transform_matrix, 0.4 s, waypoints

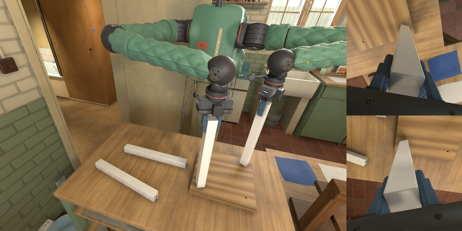R 739 179 347, 0 0 -100, -49 87 0, 36. L 516 352 347, -1 -1 -100, -92 38 0, 36. Camera 1242 252 700, -78 -34 -53, -41 91 3
right matrix: -0.869 -0.494 -0.002 0.739 -0.494 0.869 -0.001 0.179 0.002 0.000 -1.000 0.347; gripper: 0.036
left matrix: -0.380 -0.925 -0.007 0.516 -0.925 0.380 -0.005 0.352 0.007 0.004 -1.000 0.347; gripper: 0.036

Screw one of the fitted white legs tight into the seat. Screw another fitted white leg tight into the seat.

right matrix: -0.947 0.321 -0.003 0.740 0.321 0.947 0.000 0.179 0.003 -0.001 -1.000 0.346; gripper: 0.000
left matrix: -0.943 -0.333 -0.007 0.516 -0.333 0.943 -0.001 0.352 0.007 0.002 -1.000 0.347; gripper: 0.026
